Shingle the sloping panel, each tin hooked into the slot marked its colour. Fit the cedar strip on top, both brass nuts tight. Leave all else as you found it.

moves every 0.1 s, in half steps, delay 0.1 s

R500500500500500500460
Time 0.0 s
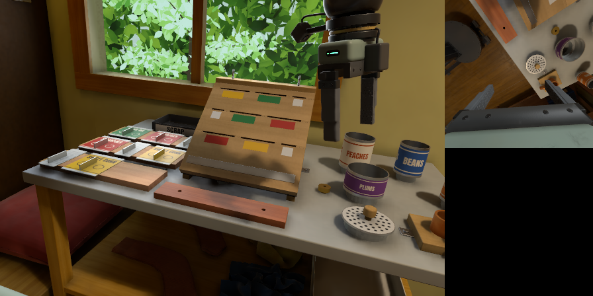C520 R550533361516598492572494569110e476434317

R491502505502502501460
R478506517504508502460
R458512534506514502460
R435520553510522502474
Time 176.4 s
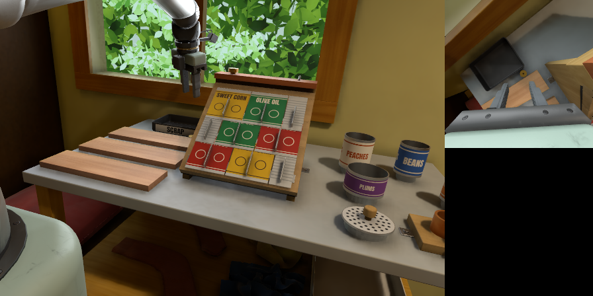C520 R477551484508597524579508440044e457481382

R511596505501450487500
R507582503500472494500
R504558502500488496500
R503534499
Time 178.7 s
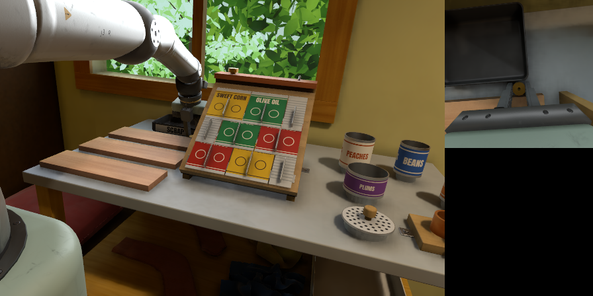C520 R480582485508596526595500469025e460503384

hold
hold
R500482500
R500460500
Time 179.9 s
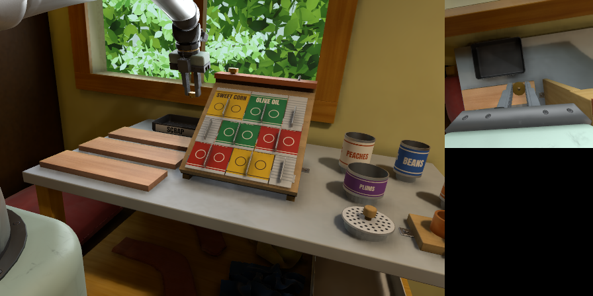C520 R478540484510596525593500463025e457475380

R522398483500512500500
R546414474500514500500
R576438464500514500500
R591462458500516500500
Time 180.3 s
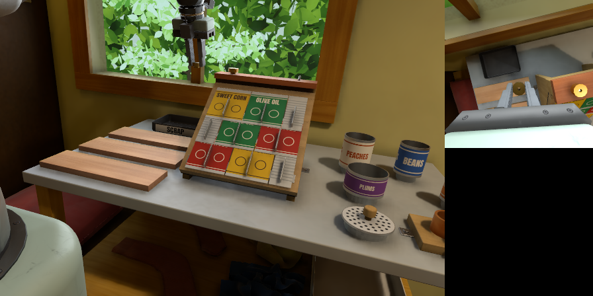C520 R485519480512596524589501454025e460465376

R601482455500516500500
R602488454500514500500e533472479
R602490454500514500500e534482482
R603490456498516499500e543492479
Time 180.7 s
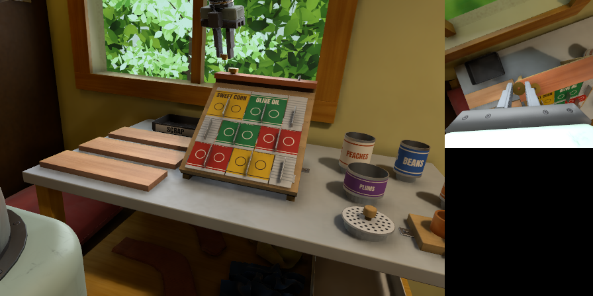C520 R507515470514596523583501444025e468459371

R604490454501516498500e546492484
R604492454500514500500
R602490454500514500500
R604492454500516500500
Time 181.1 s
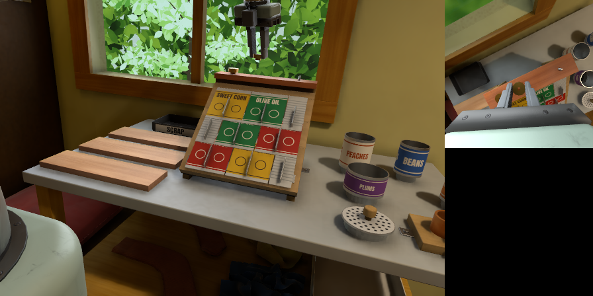C520 R529513460517596521576501435025e479459367

R590496460501514498500
R577504467501510498500
R550510478500508500500
R527514487
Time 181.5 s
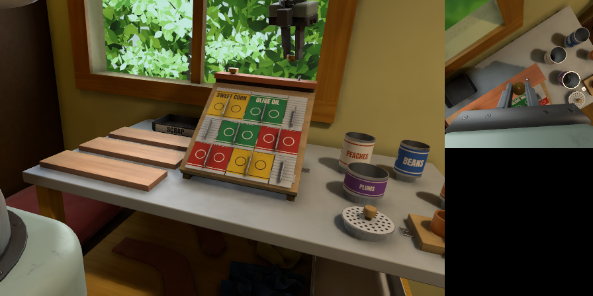C520 R548513452520596519570500428025e488463365

R509510495
hold
hold
hold
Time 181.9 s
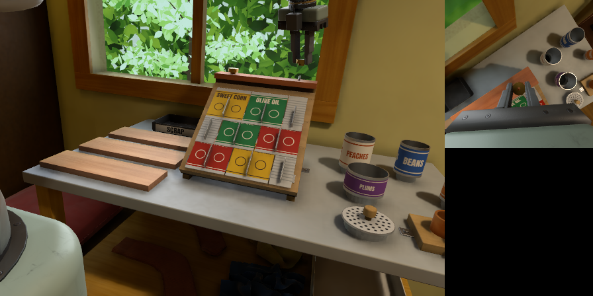C520 R550514451520596519569500427025e488463365

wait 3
R500512500
R500522500
R500524500
R500520500
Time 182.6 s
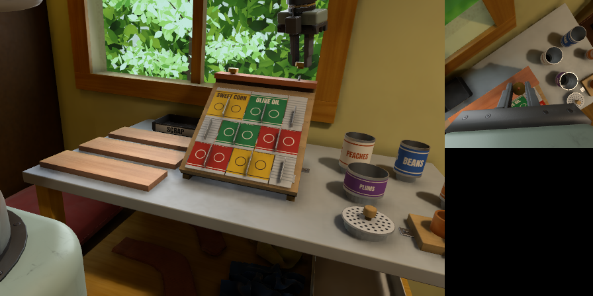C520 R550517451520596519569500427025e488463365

R500516500
R500512500
R500508500
R500506500
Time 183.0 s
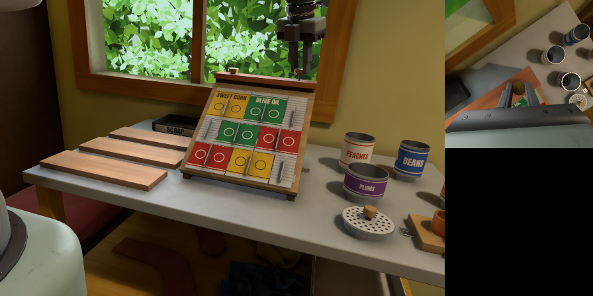C520 R550521451520596519569500427025e488463365

R500510500
R500514500
R500516500
hold
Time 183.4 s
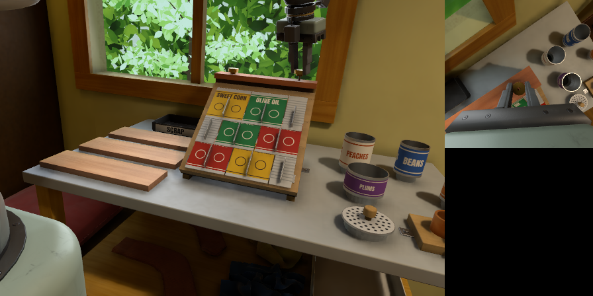C520 R550521451520596520569501427025e487462365

hold
R500510500
R500504500
R502504501
R501502503
